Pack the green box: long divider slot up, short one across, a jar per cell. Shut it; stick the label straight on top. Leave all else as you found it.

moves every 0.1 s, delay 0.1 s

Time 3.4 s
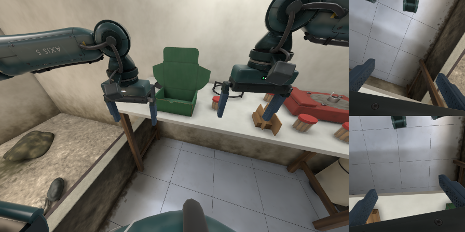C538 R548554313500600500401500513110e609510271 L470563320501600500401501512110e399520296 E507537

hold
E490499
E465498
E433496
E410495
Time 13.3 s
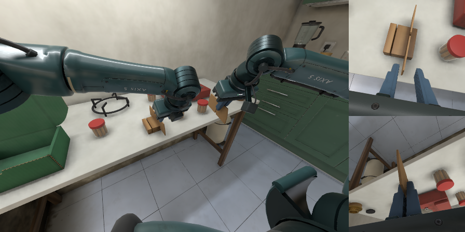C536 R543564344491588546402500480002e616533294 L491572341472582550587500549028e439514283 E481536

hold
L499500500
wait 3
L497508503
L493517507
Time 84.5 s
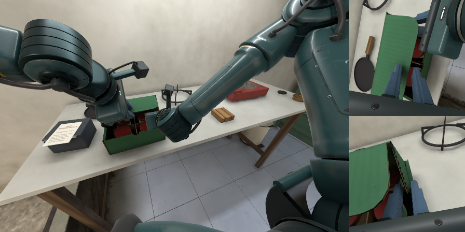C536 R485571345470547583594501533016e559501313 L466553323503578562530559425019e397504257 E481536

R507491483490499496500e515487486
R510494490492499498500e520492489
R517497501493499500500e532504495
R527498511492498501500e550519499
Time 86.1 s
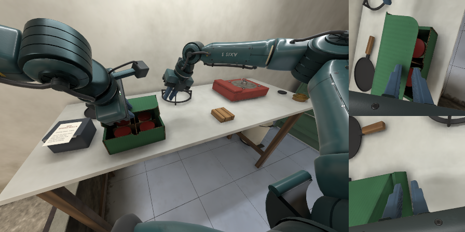C536 R492566370456588520586534538016e578517318 L466553323503578562530559425019e397503257 E481536

R471502518483496503500
R463506509484496503500
R455510499485496503500
R453514491487497502500
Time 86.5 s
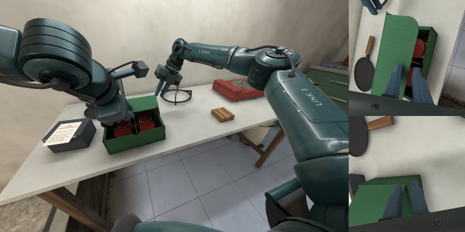C536 R480567378452588495582546533016e556524325 L466553323502578562530559425019e397503257 E481536

R457517488489498502500
R466522488493498502500 L499502501501501500500
R477527491497499501500 L498504503504501501500
R486526491 L498508504507501503500e500498499
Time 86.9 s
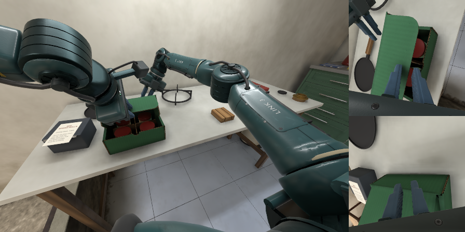C536 R462574373450584479579554529016e535533325 L466553323503578563530559425019e397504257 E481536

R493519489 L498512503509501504500
R499512490 L499515502509500504500
R500505495 L499519502507500502500
R500501499 L499521502
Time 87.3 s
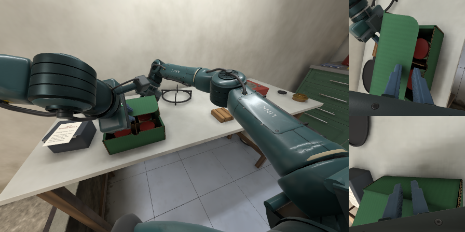C536 R458583369450584478579554528016e537536326 L466557325500570572526569433019e398504257 E481536

L500522500499500499500
L500523499496500499500
L500522499495500499500
L500519499495499498500e501505505
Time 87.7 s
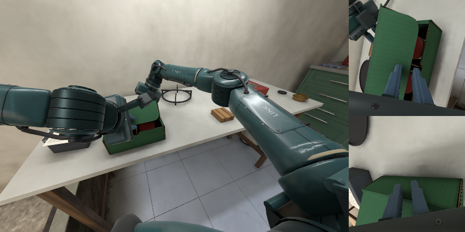C536 R458583368450584478579554528016e537536327 L466566325500569572526570433019e397508260 E481536

R500500500499500500500 L501515500495499498500
R500500500 L500510501496500499500
L500506502
hold
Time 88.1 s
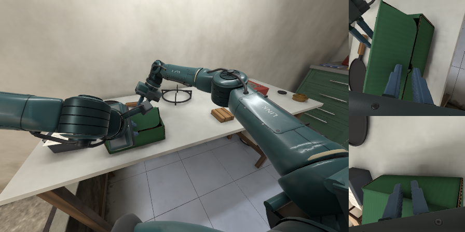C536 R458583368450584478579554528016e537536326 L466572324501573568528565429019e398510262 E481536

hold
L500501501
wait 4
R500501500
hold
hold
R500501500 L499502504
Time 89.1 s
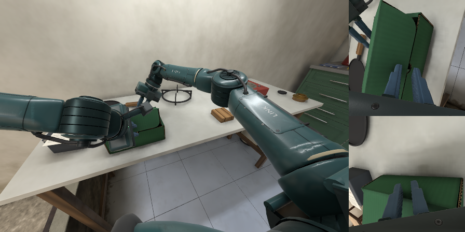C536 R458583368450584478579554528016e537536326 L466573324501574568528565429019e398510262 E481536

L498503505
L498504505
L499504504
L500505502
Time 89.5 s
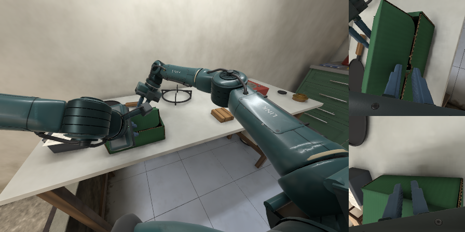C536 R458583368450584478579554528016e537536326 L465574325502573568527565429019e397511263 E481536

L500507500
L501508499
L501507499
L502505497
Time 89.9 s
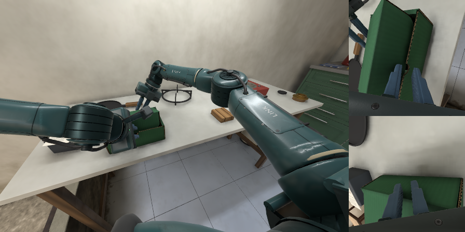C536 R458583368450584478579554528016e537536326 L466576325501573568528565429019e397512264 E481536

R500499501 L501502494499500500500
R503489505 L497496489
R507478507501500501500 L490489484498500499500
R514469502501500505500e522484501 L478484483496499499500
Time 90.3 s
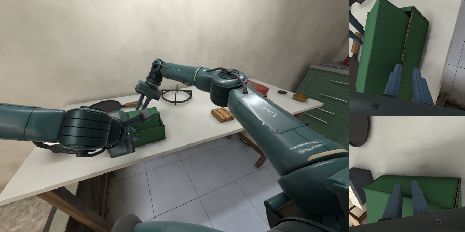C536 R459580370450584478579555528016e536536326 L465576321502574567528564428019e397512263 E481536

R520466495502500511500e547482503 L466482484494498499500
R524469488503500516500 L459481485493498500500
R525473479503499518500 L457482486493499500500
R525476469502499516500 L455485488495500500500e473508455
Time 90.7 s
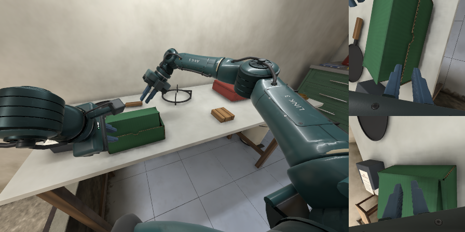C536 R467567366436575481569566530016e553530327 L450568314501579561530558424019e386511249 E481536

R525479461502499513500 L453489489
R521486456501499508500 L452493491501501502500
R517497457 L451498493504502503500
R512515467 L450503496507504504500
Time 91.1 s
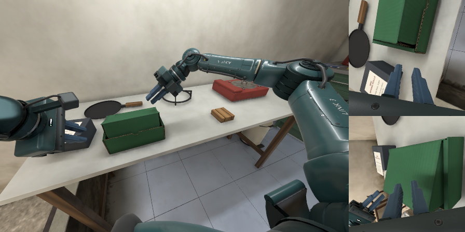C536 R477560350425564482557576533016e579530322 L431564310501580560528557423019e375517229 E481536

R507528480 L450507497510505505500
R503534490 L454509499511504505500
R502532494 L458508499510504504500
R501526497 L466507499508503503500
